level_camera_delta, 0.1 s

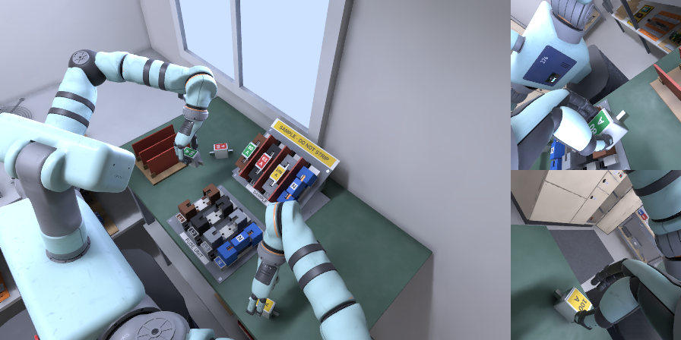R 18 728 255, -1 100 0, -51 0 -86, 45, tips 13 11 105, 18 68 105, 4 68 105. L -185 659 629, 8 100 5, 50 -8 86, 23, tips 13 -20 104, 17 -56 105, 4 -56 105. Base. Camera 803, 0 76 66, 100 0 0

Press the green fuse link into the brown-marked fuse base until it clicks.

R500500500t500500500i500500500m500500500 L506505478495472509485t503474491i500517494m501509497 B500500500
